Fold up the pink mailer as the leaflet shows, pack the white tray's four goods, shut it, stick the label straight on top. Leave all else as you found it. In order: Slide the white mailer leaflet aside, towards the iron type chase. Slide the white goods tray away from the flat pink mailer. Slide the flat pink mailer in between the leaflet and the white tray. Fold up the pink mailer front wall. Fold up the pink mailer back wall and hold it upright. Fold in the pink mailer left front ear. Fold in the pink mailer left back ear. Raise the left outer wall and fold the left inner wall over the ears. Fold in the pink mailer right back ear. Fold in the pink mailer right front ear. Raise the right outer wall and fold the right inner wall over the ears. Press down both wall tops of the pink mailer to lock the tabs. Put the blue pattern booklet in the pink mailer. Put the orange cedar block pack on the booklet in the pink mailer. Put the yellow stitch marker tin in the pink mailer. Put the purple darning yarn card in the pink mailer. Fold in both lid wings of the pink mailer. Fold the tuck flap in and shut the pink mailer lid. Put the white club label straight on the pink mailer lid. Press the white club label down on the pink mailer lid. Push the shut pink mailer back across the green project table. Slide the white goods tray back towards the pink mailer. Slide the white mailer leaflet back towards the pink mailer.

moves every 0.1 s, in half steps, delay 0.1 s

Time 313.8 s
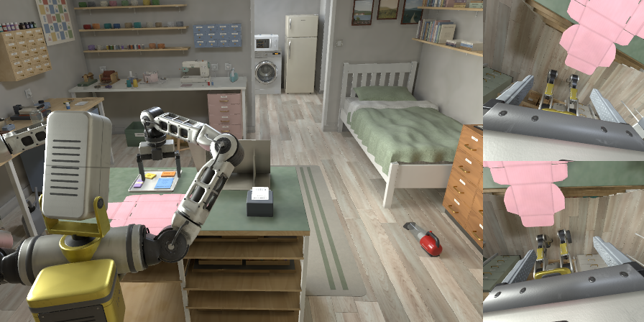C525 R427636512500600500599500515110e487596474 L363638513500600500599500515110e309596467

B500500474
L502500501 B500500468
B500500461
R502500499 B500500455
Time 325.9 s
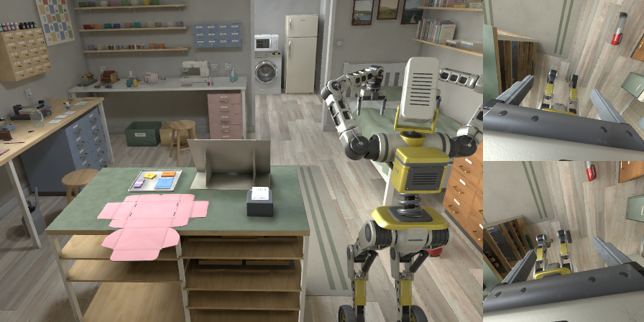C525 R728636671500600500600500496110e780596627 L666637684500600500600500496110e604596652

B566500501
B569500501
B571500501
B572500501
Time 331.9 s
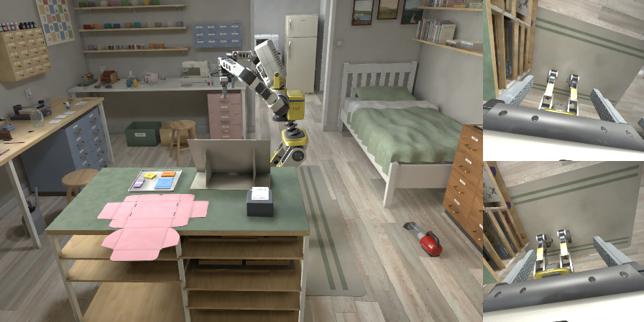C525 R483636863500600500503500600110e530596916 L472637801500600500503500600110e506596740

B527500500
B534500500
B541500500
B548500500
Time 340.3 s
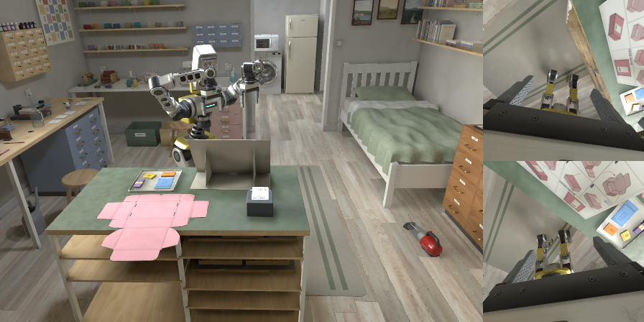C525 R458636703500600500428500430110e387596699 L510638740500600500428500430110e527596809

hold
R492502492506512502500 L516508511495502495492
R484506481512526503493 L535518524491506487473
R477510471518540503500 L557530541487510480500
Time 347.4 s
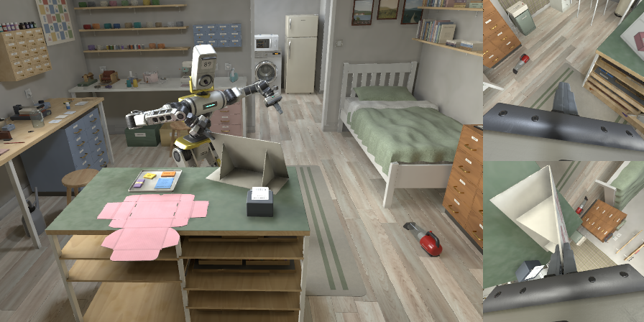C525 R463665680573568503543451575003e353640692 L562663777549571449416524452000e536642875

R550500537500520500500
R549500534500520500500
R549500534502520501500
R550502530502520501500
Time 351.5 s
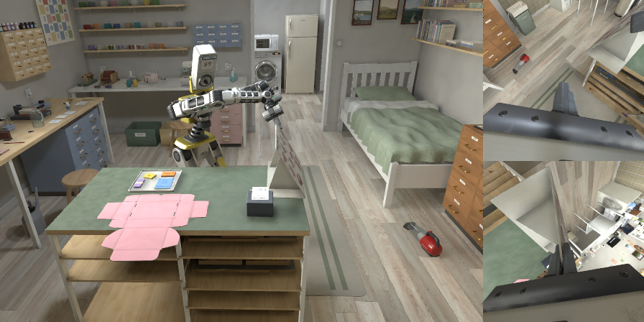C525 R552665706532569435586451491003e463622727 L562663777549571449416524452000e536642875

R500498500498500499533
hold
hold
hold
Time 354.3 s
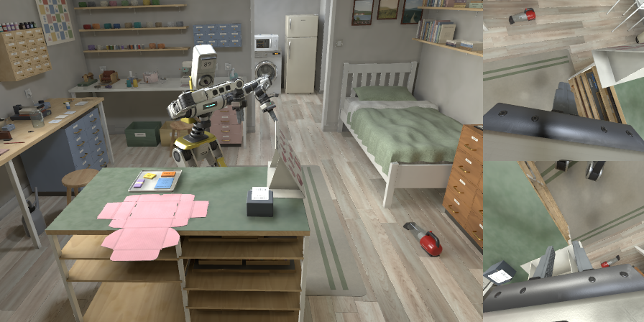C525 R493659713506600497522502598031e422620688 L552676770544583465454488412000e543628859

R442580463501446504495 L481520486493472519500
R442580463499448504500 L480520488493472519500
R442580463499448504495 L480520488493472519500
R442580463501446504500 L481520486493472519500
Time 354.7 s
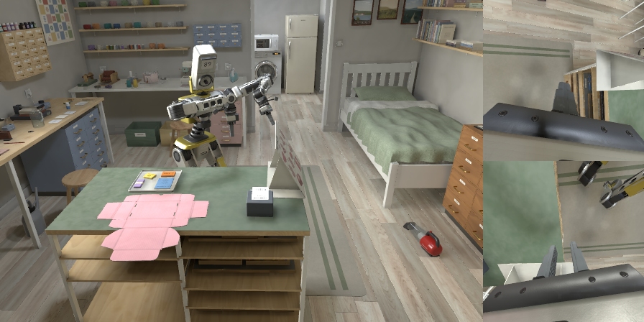C525 R480676705503600498482502598021e409631680 L548680768539587470476478405000e545626853

R442580463501446504496 L481522486492472521500
R442580463501448502500e436538491 L481522486492472521500
R451570468499454502500 L481520486491472518500
R463550475499466502500 L479520486491472518500
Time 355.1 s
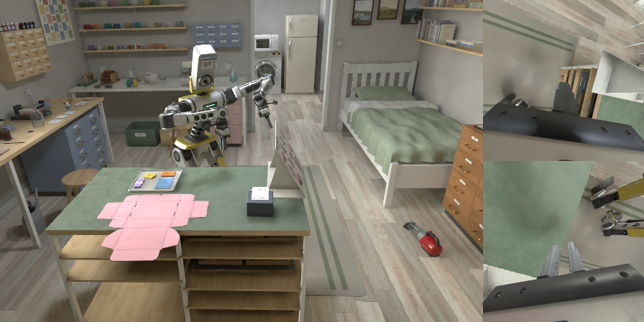C525 R467694697501600500445501584017e396640678 L543685765532591473500471404000e546626848

R477530485499478502500 L484518489493476517500
L489512493497484512500e501494488
R498502499500498500497 L493506496498490506500
L497502497
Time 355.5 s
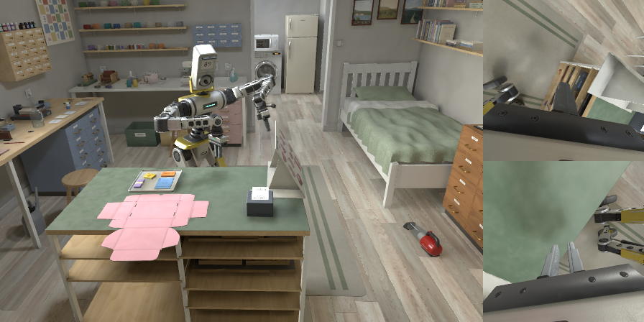C525 R463699694500600500434500575017e393642678 L540688763527593473518468407000e547626845

L498502499499498502500
hold
hold
hold
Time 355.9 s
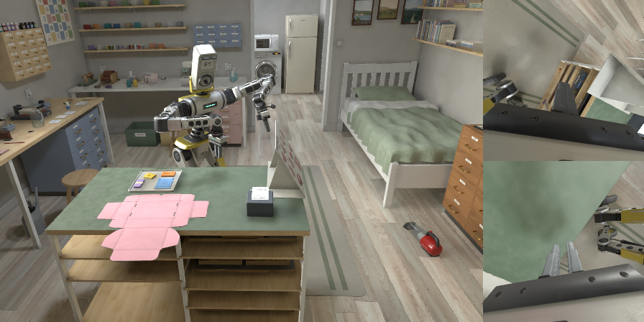C525 R463699694501600500434501575014e393642678 L540688762526593474521468408000e547626845

hold
hold
hold
R500502500
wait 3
B500500497
B500500489
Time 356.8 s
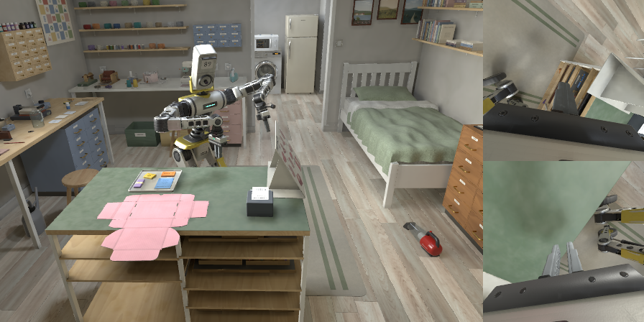C525 R463700694500600500434501576014e392642678 L540688762526593473520468407000e547626845

B500500478
L501500498 B500500467
B500500456
R498500499 L499500498 B500500446
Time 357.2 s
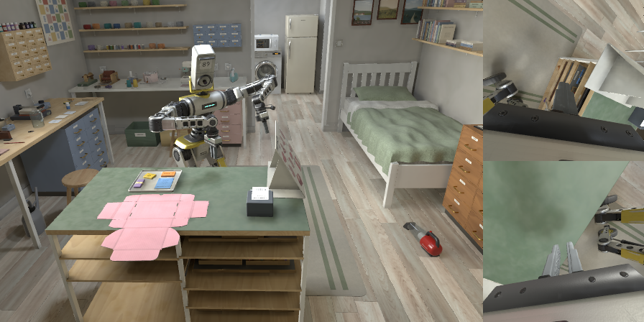C525 R453700692500600500442501581014e381642682 L536688752523593471511468406000e551626833

B500500438
R498500499500502500500 L498500499500502500500 B500500432
B500500427
B500500424
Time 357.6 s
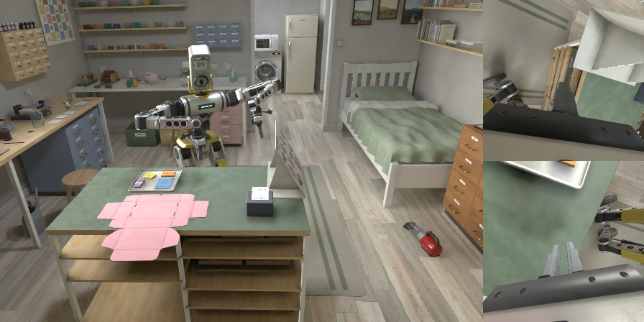C525 R430700689500600500460501592014e358642694 L524689731517593467491468406000e555626808

B500500422
B500500423
B500500426
B500500430
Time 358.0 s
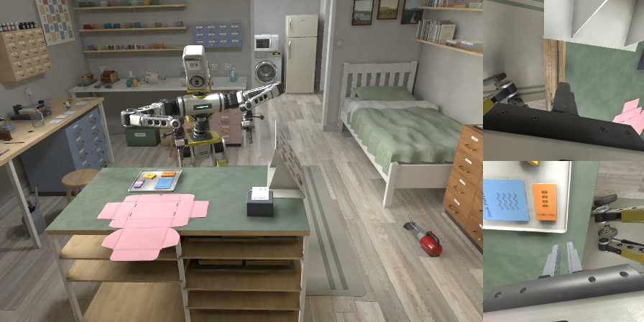C525 R404700692500600499483501598014e335642713 L505689711509593464470468410000e553626778

B500500436
B500500443
B500500452
B500500462
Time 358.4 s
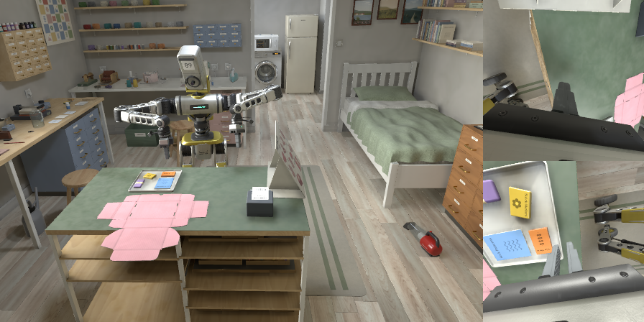C525 R385700698500600499500501600014e321642731 L488688699502593463454468417000e547626756

B500500473
R502500499 L502500501 B500500485
L504500501 B502500495
B510500500
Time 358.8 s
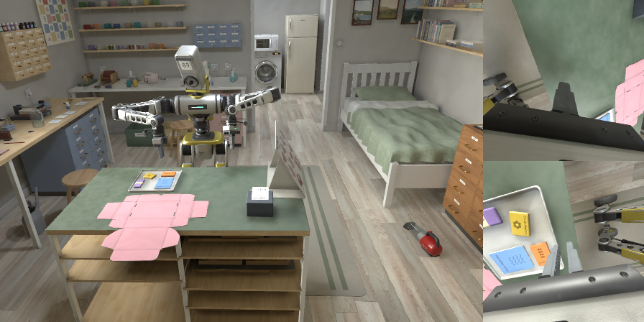C525 R380700700500600499506501600014e318642737 L483688695500593463450468420000e545626750

L501500498500498500500 B518500501
R501502496502498501500 B518500500
L501500498500500500500
L501498504
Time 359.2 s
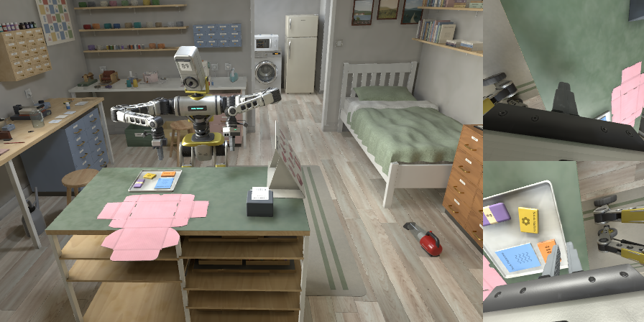C525 R381700693500600500505500600014e319642730 L483689688500593463451468419000e545626744

hold
hold
hold
hold
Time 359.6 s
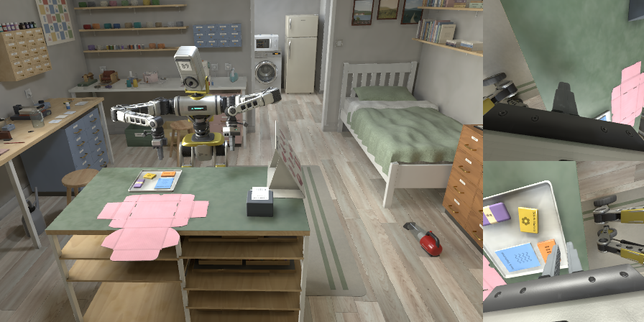C525 R381700694500600500505500600014e319642730 L483688689500593463450468419000e545626744

R499516502
R497534503
R495540503500502500500
R497536503
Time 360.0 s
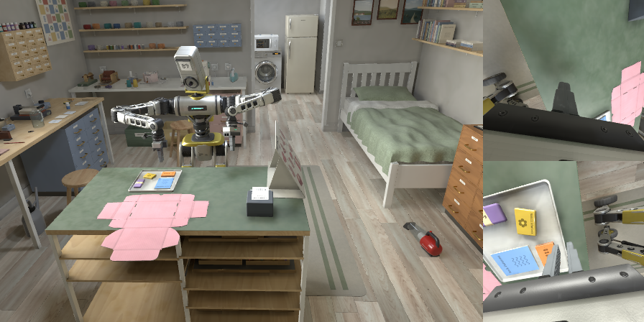C525 R380705694500600500505500600014e318644731 L483688689500593463450468419000e545626744

R499522502
R499510502
hold
hold
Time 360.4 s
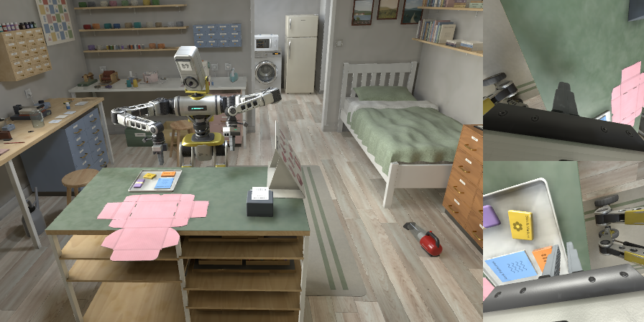C525 R380708695500600500506500600014e318646731 L483688689500593463450468419000e545626744

R500500500
hold
R500502500
R500516500
R501530498
R501540498
R500542500
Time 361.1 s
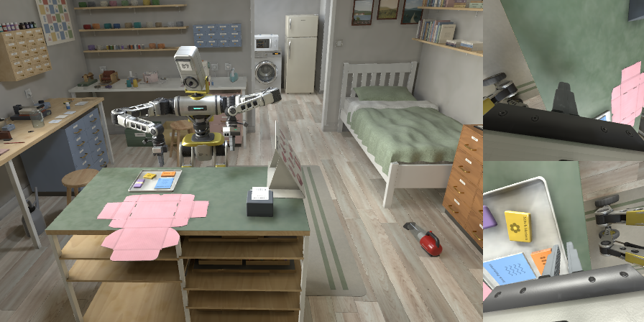C525 R380713694500600500506500600014e318648730 L483688689500593463450468419000e545626744

R500536500
R500526500498500499486
R501514498
R499506498
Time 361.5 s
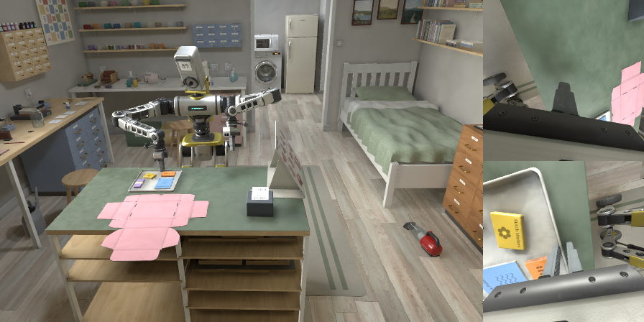C525 R380719694500600499506501600002e319650730 L483688690500593463450468419000e545626744

R499506496
hold
hold
R481506501
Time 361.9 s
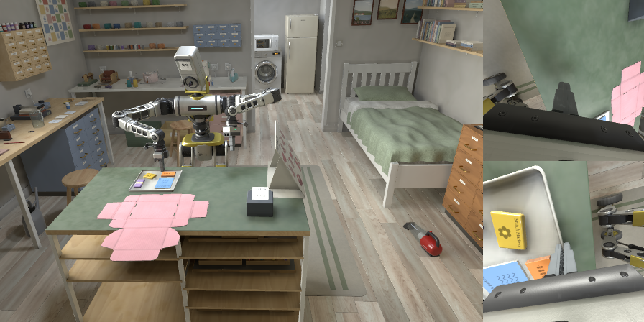C525 R380719694500600499506501600003e319651730 L483688690500593463450468419000e545626744

R461506506
R443506511
R433506517
R427506517
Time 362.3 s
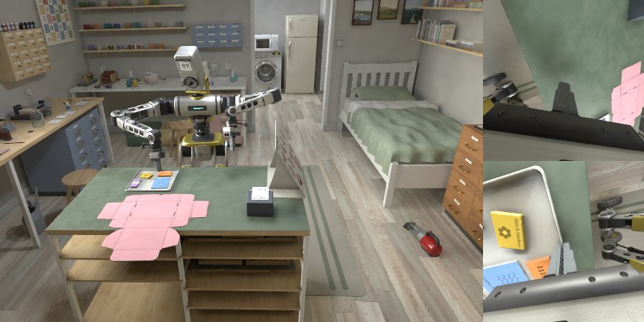C525 R372719695500600499505501600003e312650738 L483688690500593463450468419000e545626744

R427506517
R427506515
R427506515
R427506517502502501500
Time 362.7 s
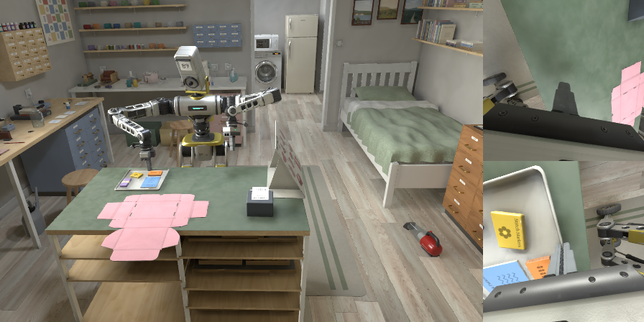C525 R357719698500600499505501600003e305650750 L483688690500593463450468419000e545626744

R429506518
R429508518
R427508517
R427508517
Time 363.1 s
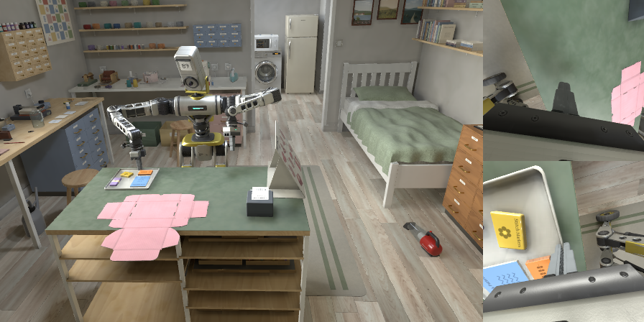C525 R342719702500600499505501600003e301649762 L483688690500593463450468419000e545626744

R427508517
R427508517
R427508517
R427508517
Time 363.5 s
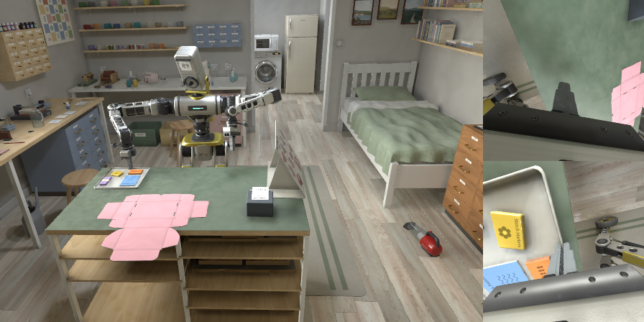C525 R327719705500600499505501600003e299649771 L483688690500593463450468419000e545626744

R429508518
R438508516
R451508513502502501512
R470508510
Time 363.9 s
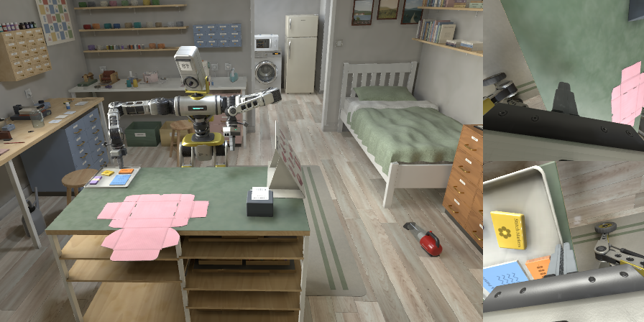C525 R314719708500600499505501600003e299648777 L483688690500593463450468419000e545626744

R489504511
R496486507
R499464504
R500452500
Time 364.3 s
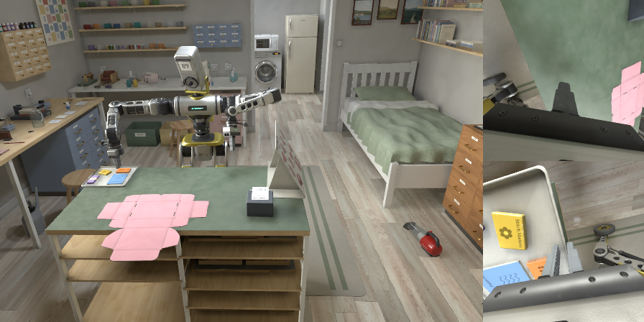C525 R311717709500600500506500600015e299648779 L483688689500593463450468419000e545626744

R500456500
R500470500
R500486500
hold
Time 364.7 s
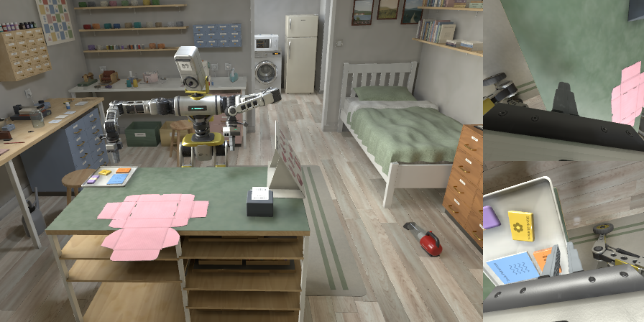C525 R311709709500600500506500600015e299647780 L483688689500593463450468419000e545626744

R500500500
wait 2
R507500483497492503500 L492504485498498501500
R513502462494482507497 L480510467495494503500
R520502437491470510500 L464518442493490504500
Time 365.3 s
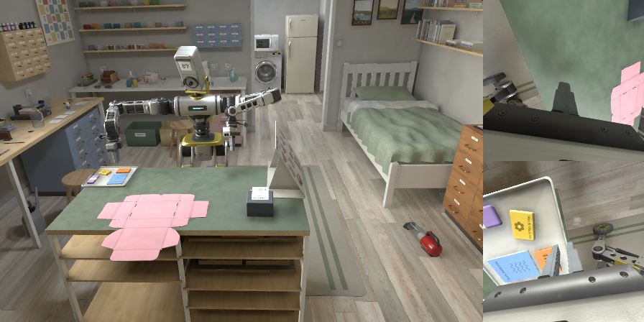C525 R312709707498600498502502600015e299648777 L482689687500592462452466419000e543626741

R527502418490460514500 L454522425492486506500
R531502409487454517500 L449524415490486508500
R530502407487454517497 L449524413488486507500e438506437
R529500409487456517500 L449524415488484507500e439506444
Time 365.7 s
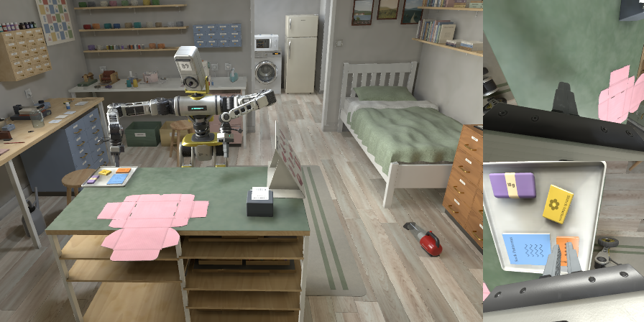C525 R318709689490599489471508595009e301649762 L472694671500590456461459417000e531626727

R532500407487456517500 L449524415487484509500
R534500408487454517500 L449526415489484509500
R534500408487454517500 L449524415490484508500
R532500407487456517500e531502440 L449522415488486507500
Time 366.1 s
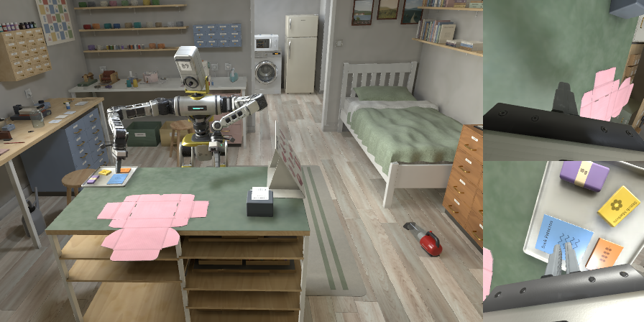C525 R325709669483595475440510579009e307650747 L461699653501586449474451417000e516631716

R532500407487456517503e532496444 L449522413488486507500
R534500408487454517503e536502446 L451524414488484507500
R534500408487454517494 L449524415487484509500
R536500408487454515500 L449522415487484509500
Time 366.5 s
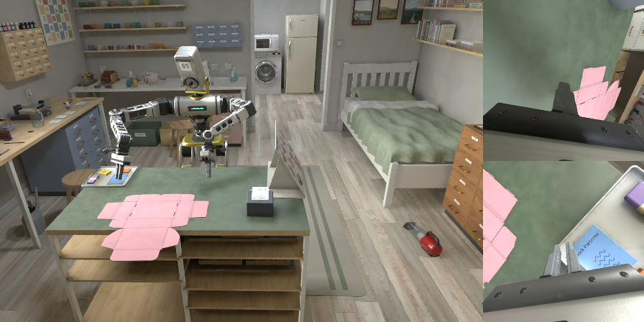C525 R332709649482590461416507553002e315651735 L450705634503582442486443419000e499639709

R536498408486456515495 L454522419488486507500
R536498408486456515500 L464518436491490504500
R534500414487456515500 L475512456493492502500
R527500433490466514500 L488504476495496503500
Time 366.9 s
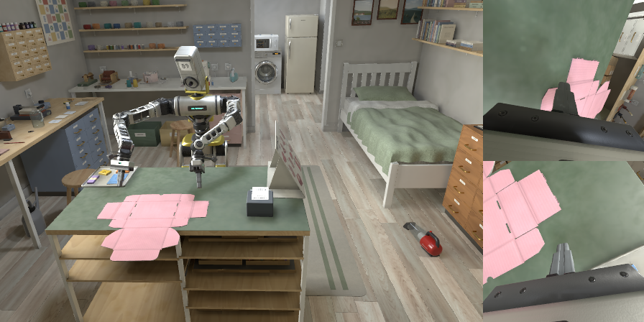C525 R339709628488584447402500522000e325653724 L440709619505578437496438422000e481649707

R518500457493480509500
R508498477495490503500
R503500490498494501500
hold
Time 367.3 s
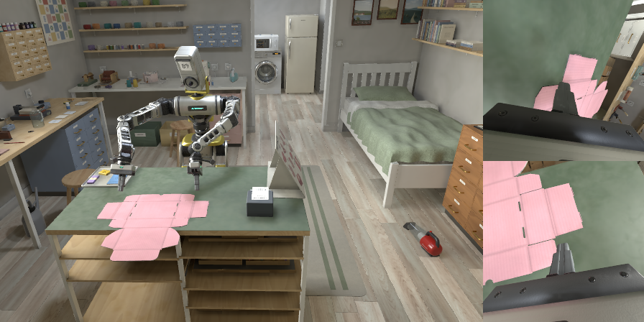C525 R343709620491581442400494507000e329654721 L439709617505577436498436423000e480649707

R500500500
hold
hold
R501514498 L500514500
R503530497 L500530500
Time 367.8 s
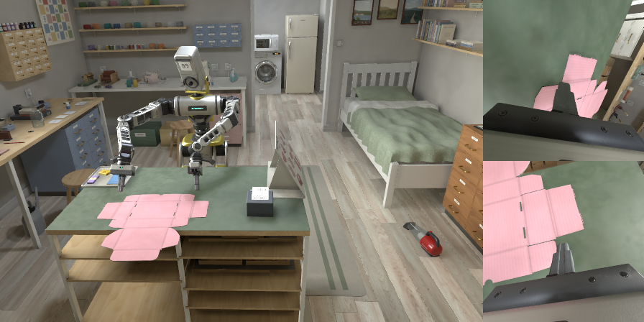C525 R343710620491581442400494507000e330655721 L439709617505577436498436423000e480650707

R503540497 L498540499
R502538499 L499540498
R504530499 L496530499
R506520500 L494520500
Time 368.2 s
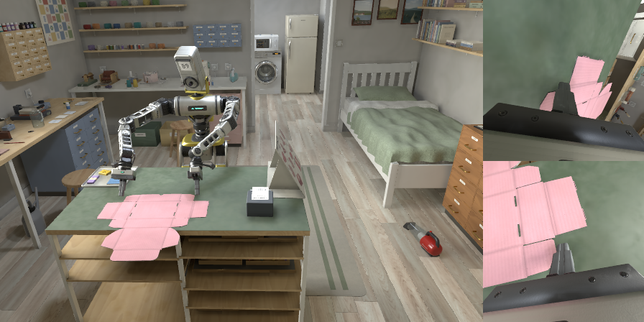C525 R343717619491581442400494507000e331658720 L439717617505577436498436423000e478654708

R506510500 L494508500
R508506500500500500500 L492508500
R513506499 L487508501
R513506499 L485508500
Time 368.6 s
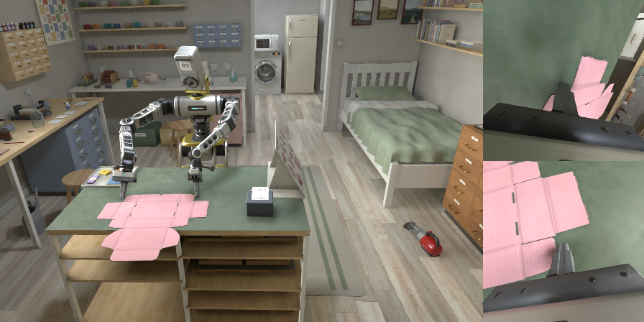C525 R344719619491580441400494507000e332659720 L439718617506576436498436423000e476656708

hold
R508506500
hold
hold
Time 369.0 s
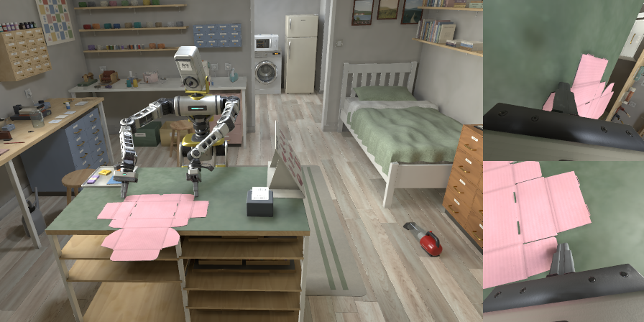C525 R345719619491580441400494507000e332659719 L438718617506576436498436423000e475656708

R504502499 L494504500
R504500499 L494500500
R504498499
hold
hold
